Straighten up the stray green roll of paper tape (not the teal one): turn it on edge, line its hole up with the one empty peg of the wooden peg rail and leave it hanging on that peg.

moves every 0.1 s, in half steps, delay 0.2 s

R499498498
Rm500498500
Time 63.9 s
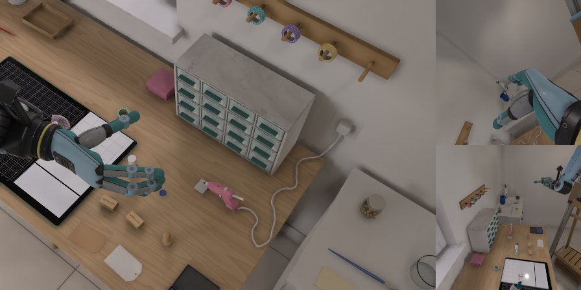C559 R477643336591513539539499408096t515488623i521606624m504606625r487607622l472604602e412556300

Ri498500500m500481499r500489501l500498501
Ri496500500m500456485r500458494l502476507
Ri495500500m502445462r502437467l506446496
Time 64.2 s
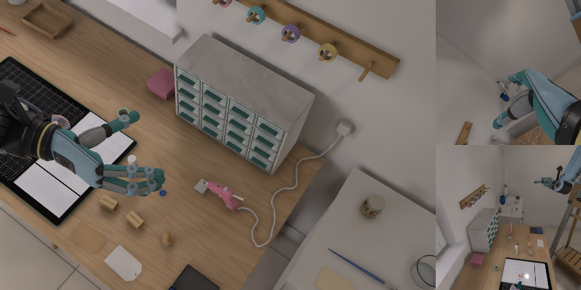C559 R477643336591513538539499408096t515488623i521606624m504605625r487606622l472604602e412556300

Rm502459456r503449447l507439468
Ri498500500m502482469r502476457l505461455
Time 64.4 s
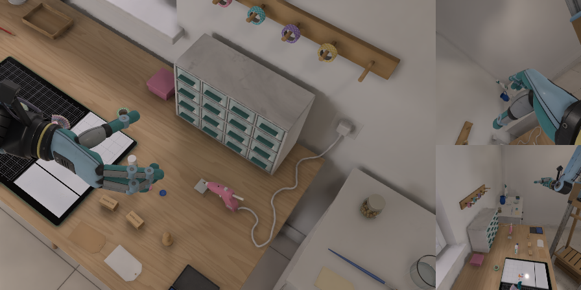C559 R477643336591513539539499408086t515488623i518605624m504572617r487577620l473589608e412556300

Rl501489465
Rm500499494r500500496l500501484
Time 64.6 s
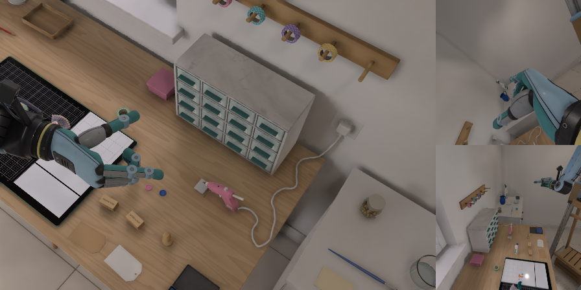C559 R477643336591513538539499408072t515488623i516604624m506545585r490540580l478541587e412556300

Ri499500500m500500495r500501495
R501506506499498503500t500503501i500496501l501500497
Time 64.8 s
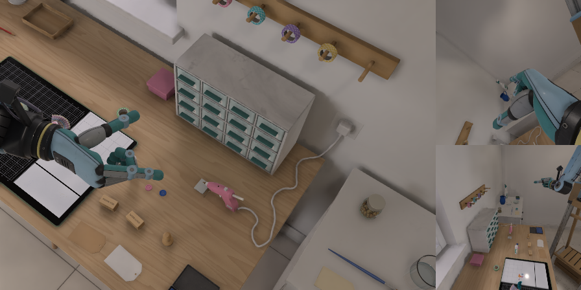C559 R477643336591513539539499408072t515488623i516605624m506544579r490539571l478538564e412556300

R501518520497494508500t500507501i500493501
R500536540494486514500t500510501i500491501
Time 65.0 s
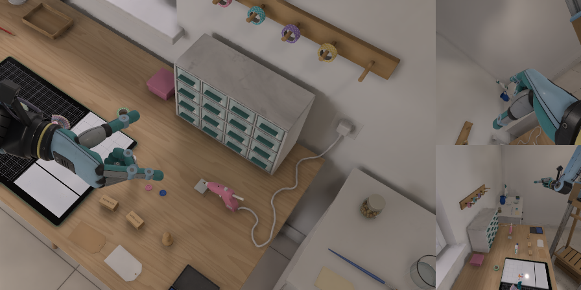C559 R477643336591513539539499408072t515488623i515605624m506544575r490540568l478539561e412556300

R499552559488480522500t500511500i500490500
R495566579485474528500t500510500i500490500
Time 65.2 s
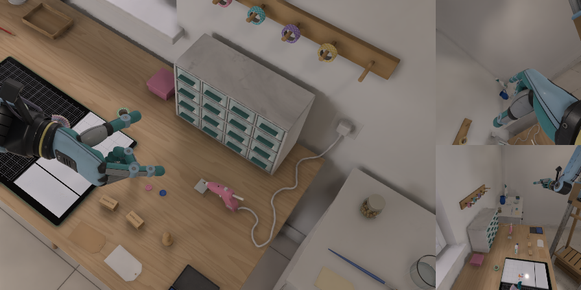C559 R477646338590516541541499409064t515493624i515599625m506544574r490540567l479539560e412556301

R491574592483470529500i500494500
R485576599482466527500t500506500i500494500
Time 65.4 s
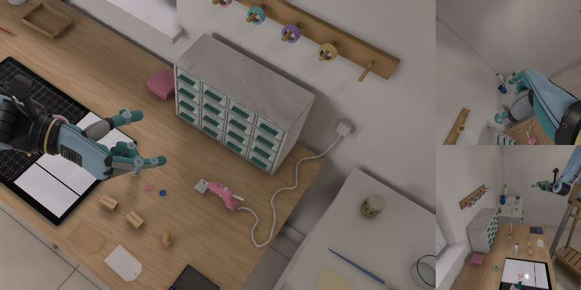C559 R477651345586524546547499412053t515500624i515593625m506544574r490540567l479539560e412557304

R482576601483464524500t500505500i500495500l500500499
R478576603482462522500t501517499i501483499m500500498r500500498l500500498
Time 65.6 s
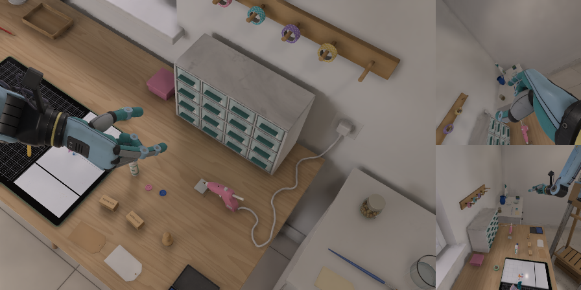C559 R476659354578534552556499417047t515504624i515589625m506544574r490540567l479539560e412559308

R475574607483462520500t500502500i500499500m501500500r500500499l500500499
R474572607486462516500m500500501
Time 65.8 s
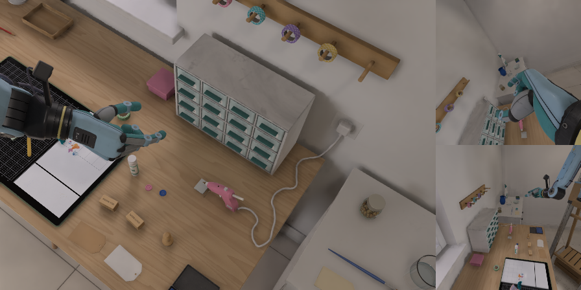C559 R474666364569542558565499424042t515507624i515585625m506544574r490540566l479539560e412562313

R473570606488462513500m500500501r500500501l500500501
R471570607489460510500
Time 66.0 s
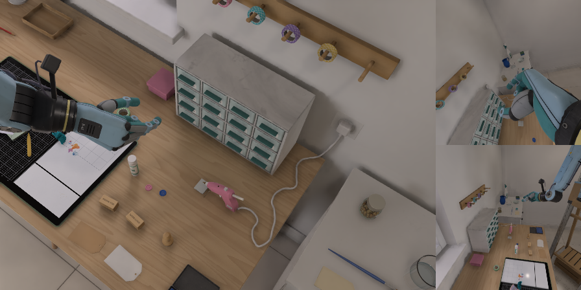C559 R471674374559550563573499432033t516513624i516580625m506544573r490540565l479539559e412565318

R469570607490460507500i500501500
R467570607493460504500e504556561
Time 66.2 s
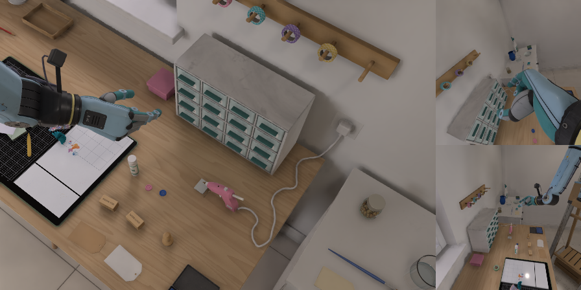C559 R468681384550554568581499441040t515509624i515584625m506544574r490540566l479539559e412569323

R464572606496460502500
R463574604498460501500
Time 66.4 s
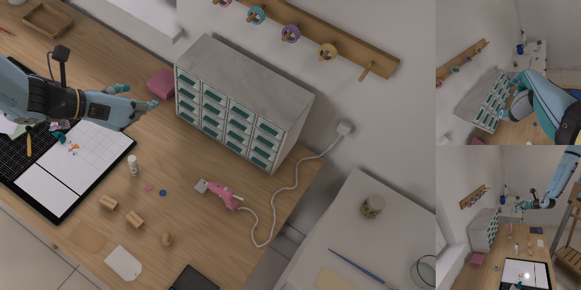C559 R465687395540557572587499452041t515509624i515585625m506544574r490540566l478539560e412574329

R462576602499462503500
R460578599501462502500
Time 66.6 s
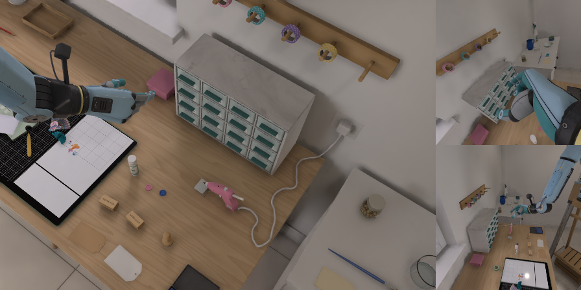C559 R461694405531558575593499463041t515508624i515585625m506544574r490540566l478539560e412580334

R458582595501464502500e507580557
R458588589502464499500e509588558
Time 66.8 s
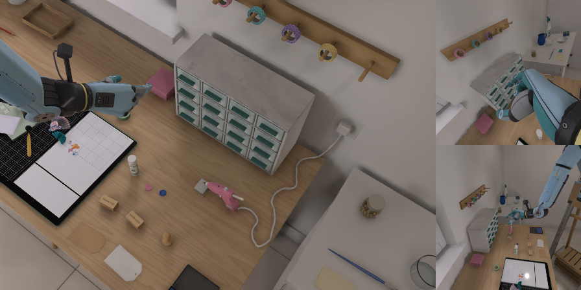C559 R458702414521559578597500474041t515508624i515585625m506544574r490540566l478539560e411586340

R456594585502466499500e510594555
R457600578503468501500e511600553
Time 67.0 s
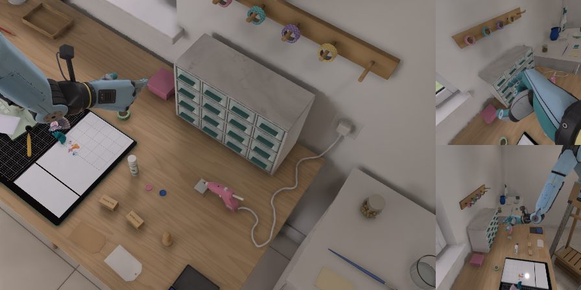C559 R453710423512559580599500485041t515508624i515585625m506544574r490540566l478539560e412593346

R458604573503470501500
R462610562500472500500
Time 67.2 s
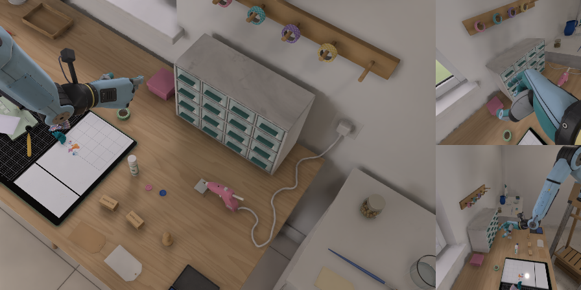C559 R449719431504559581600499496041t515508624i515585625m506544574r490540566l478539560e412602351

R464618552498474501500
R469624540496478500500e506618533
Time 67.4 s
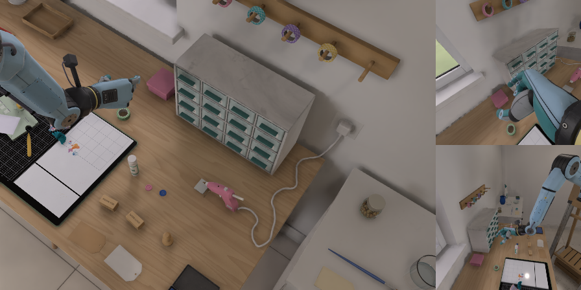C559 R445729438496558581600500505041t515508624i515585625m506544574r490540566l478539560e413612355

R475626531491482500500
R479628520487484497500e504616521
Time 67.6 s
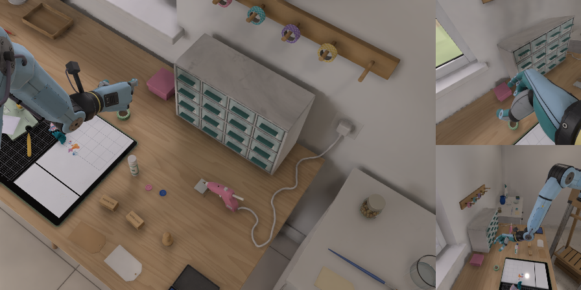C559 R442740443490559580599500513041t515508624i515585625m506544574r490540566l478539560e413622359

R482630514487486497500e503618514
R488626508489490496500e506616508
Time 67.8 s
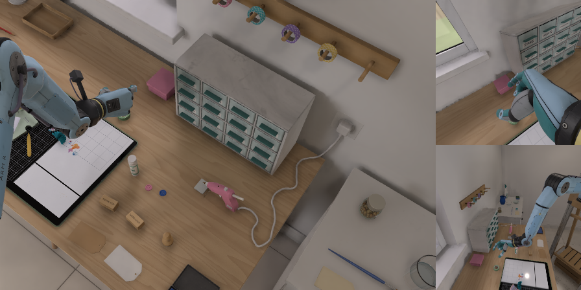C559 R439752446486562577598500518041t515508624i515585625m506544574r490540566l478539560e413633362

R491618505492494497500
R495592503495496498500
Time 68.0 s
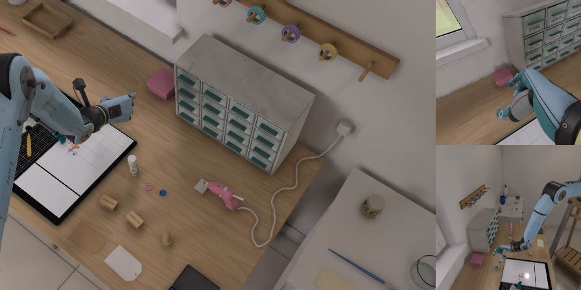C559 R438765447483565574598500522041t515508624i515585625m506544574r490540566l478539560e414643363

R496568500
R500538500
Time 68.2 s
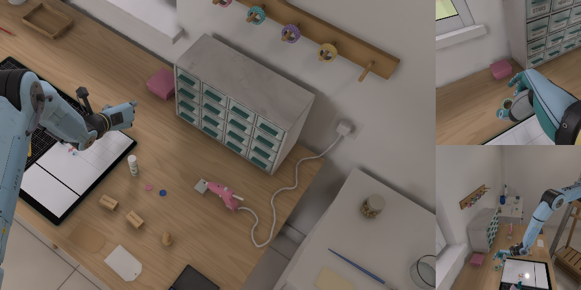C559 R437776447483567572597500524041t515508624i515585625m506544574r490540566l478539560e414654364

R499518498
hold
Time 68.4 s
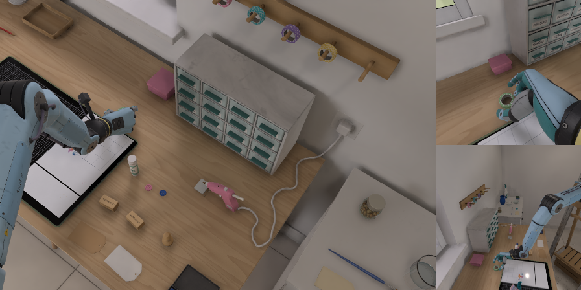C559 R437781447482568571597500525041t515508624i515585625m506544574r490540566l478539560e413661363

hold
hold
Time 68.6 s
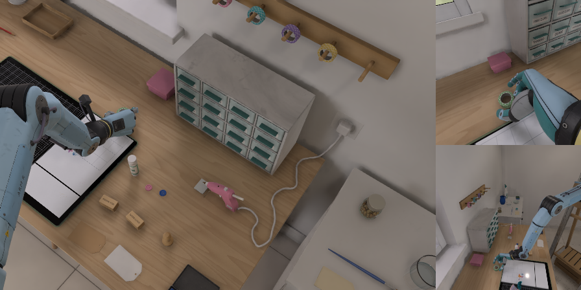C559 R437783448482568571597500525041t515508624i515585625m506544574r490540566l478539560e413664363

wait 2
R499494498
R498494496
hold
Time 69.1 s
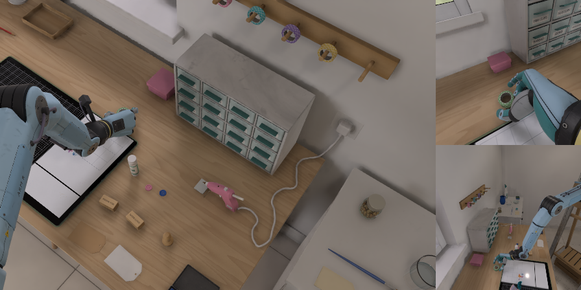C559 R437783447482568571597500525041t515508624i515585625m506544574r490540566l478539560e413664363

hold
hold
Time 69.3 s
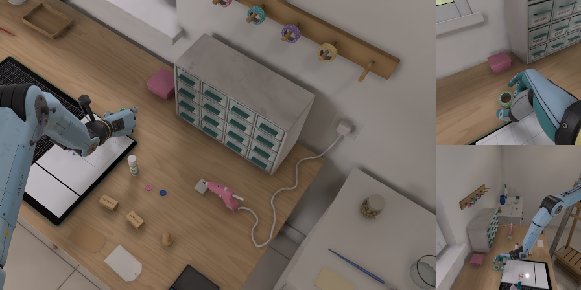C559 R436783447482568571597500525041t515508624i515585625m506544574r490540566l478539560e413664363

R502498499
R504500503
R505502506
R505504506
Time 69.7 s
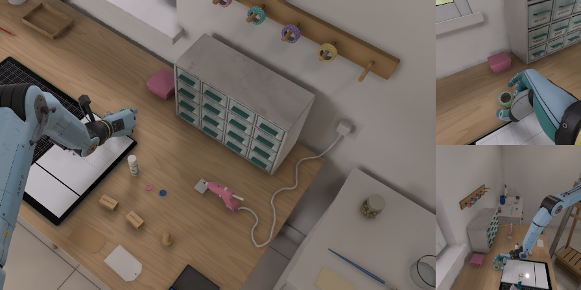C559 R436783447482568571597500525041t515508624i515585625m506544574r490540566l478539560e413664363

R505504506
R504506504500498500500
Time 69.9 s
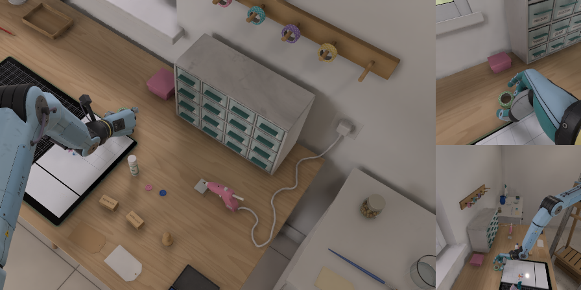C559 R437783448482568571597500525041t515508624i515585625m506544574r490540566l478539560e413664363

R504506504
R504504503
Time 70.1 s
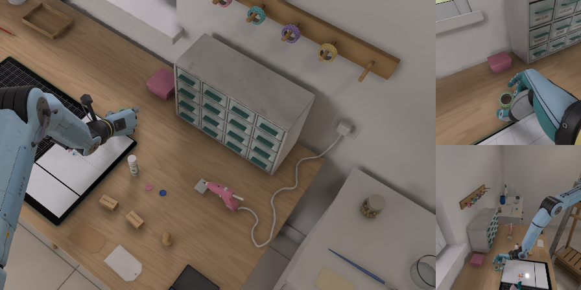C559 R437784449482568571597500525041t515508624i515585625m506544574r490540566l478539560e414665363

R501504502
R500506500
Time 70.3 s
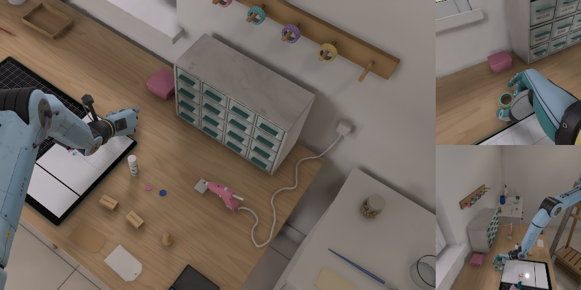C559 R438785449482568571597500525041t515508624i515585625m506544574r490540566l478539560e414667363

R499510498
R501510497
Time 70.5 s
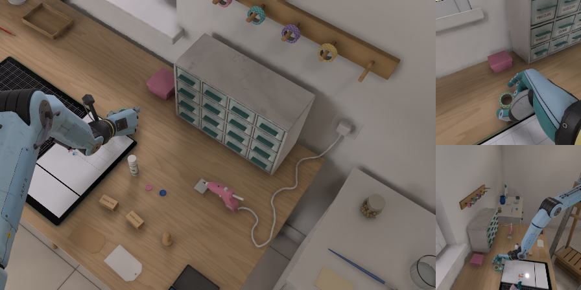C559 R438785450482568571597500525041t515508624i515585625m506544574r490540566l478539560e414667363

R499510498e508512498
R499510498
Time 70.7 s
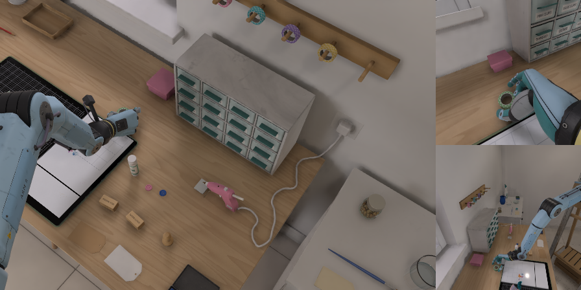C559 R438786450482568571597500525041t515508624i515585625m506544574r490540566l478539560e414668363

R499510498
R499496498
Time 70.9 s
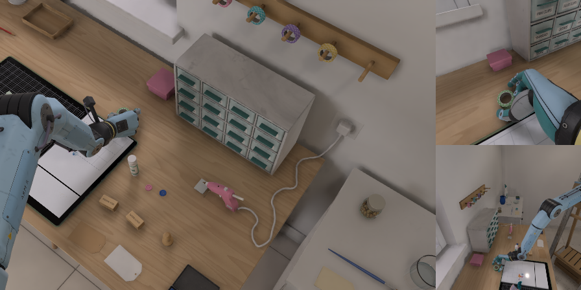C559 R438787450482568571597500525041t515508624i515585625m506544574r490540566l478539560e415670362

Rt498500500
Rt497500500i499501500
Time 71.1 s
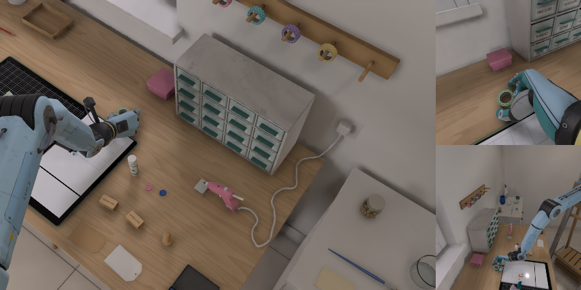C559 R438788450482568571597500525041t517508624i516585625m506544574r490540566l478539560e415670362

Rt499500500
Rt499500500
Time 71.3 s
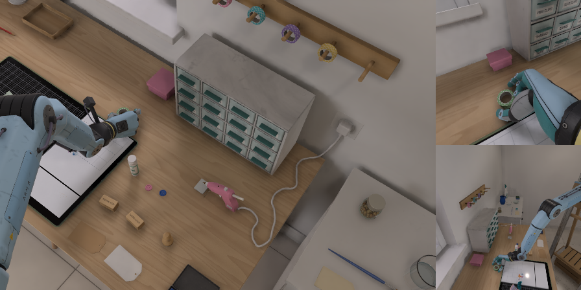C559 R438788450482568571597500525041t516508624i515585625m506544574r490540566l478539560e415670362

Rt499500500
Rt499501500i500498500
Rt499505500i500494500
R501498497
Ri500495500
